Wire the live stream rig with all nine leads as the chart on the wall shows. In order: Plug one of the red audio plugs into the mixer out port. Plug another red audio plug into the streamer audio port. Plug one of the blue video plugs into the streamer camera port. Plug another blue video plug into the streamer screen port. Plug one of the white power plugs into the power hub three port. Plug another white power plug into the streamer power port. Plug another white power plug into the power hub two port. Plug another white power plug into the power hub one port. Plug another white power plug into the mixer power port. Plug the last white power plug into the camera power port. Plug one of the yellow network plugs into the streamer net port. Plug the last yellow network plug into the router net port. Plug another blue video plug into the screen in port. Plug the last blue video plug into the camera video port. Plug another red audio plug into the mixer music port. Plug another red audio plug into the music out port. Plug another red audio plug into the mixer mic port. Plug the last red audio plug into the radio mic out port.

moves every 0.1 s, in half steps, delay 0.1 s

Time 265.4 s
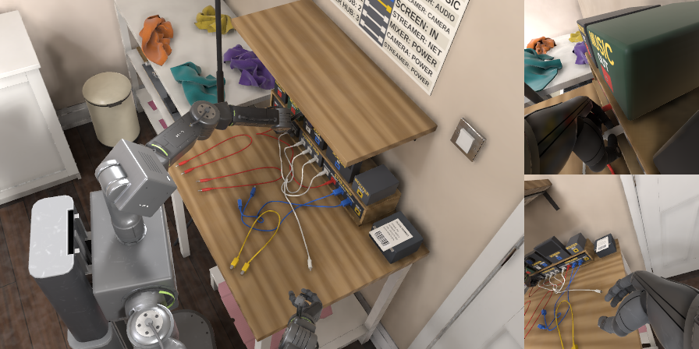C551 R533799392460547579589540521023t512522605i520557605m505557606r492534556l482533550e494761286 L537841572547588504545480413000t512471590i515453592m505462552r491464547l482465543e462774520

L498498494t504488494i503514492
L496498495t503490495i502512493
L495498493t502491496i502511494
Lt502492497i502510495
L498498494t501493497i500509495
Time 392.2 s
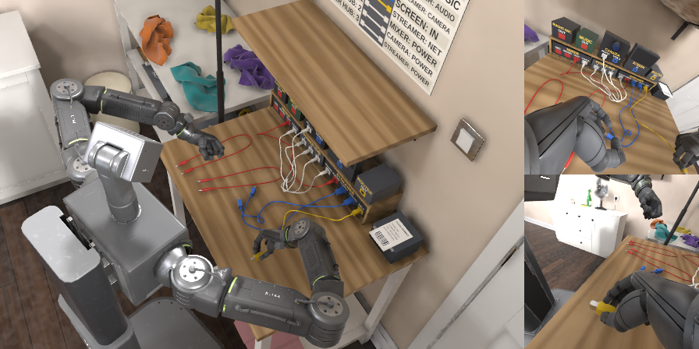C551 R510826437462586467454512588011t512528604i520551605m505552605r491536547l482535543e543765360 L474799502544547424434459437010t515477591i515445591m506463563r492466555l482467550e364762525

R532494519481546491500
R533494521480546494500
R533494521480546494500
R533492521481546495500e506482513
R532492519481544495500e502478514
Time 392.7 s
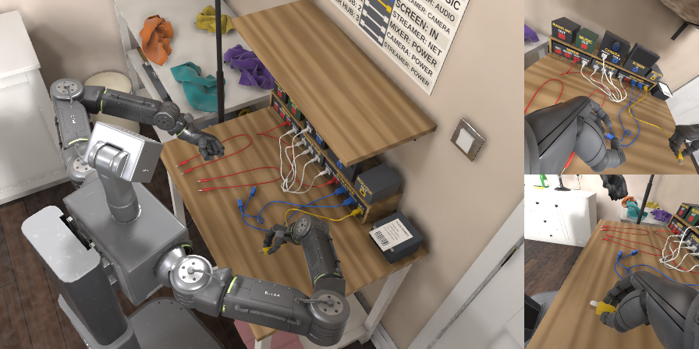C551 R517825441456584468483527595011t512528604i520551605m505552605r491536547l482535543e543762361 L474799502544547424434459437010t515477591i515445591m506463563r492466555l482467550e363762525

R532492519480546498500
R534494518480546498500
R535494520478546501500
R535494520479546502500
R535494520479546502500
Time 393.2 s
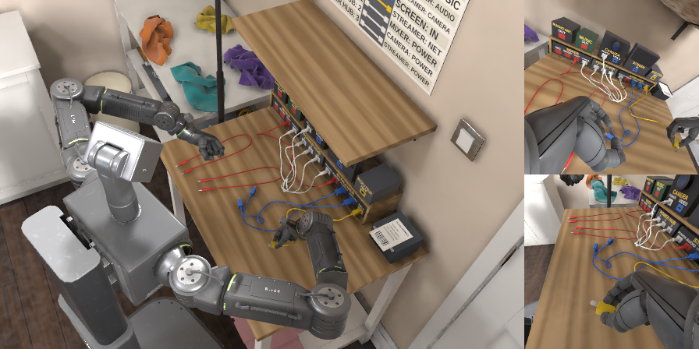C551 R523824445447580472513540591011t512528604i520551605m505552605r491536547l482535543e544759364 L474799502544547424434459437010t515477591i515445591m506463563r492466555l482467550e363762525

R534494518480546504500
R531494517480544504500
R534494518481546506500
R534494518482546508500
R533494516482546510500
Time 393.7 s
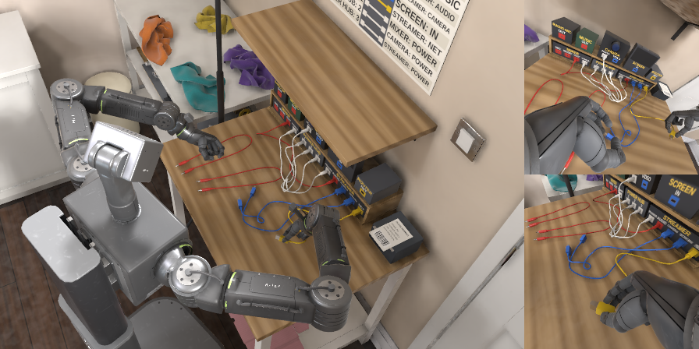C551 R530823449437575479537553576011t512528604i520551605m505552605r491536547l482535543e544758368 L474799502544547424434459437010t515477591i515445591m506463563r492466555l482467550e363762525

R533494516482546510500e502490521
R533494516483546512500e502490521
R533494516483546512500e502486525
R533494516484546513500e502490525
R533494516484546513500e502498519
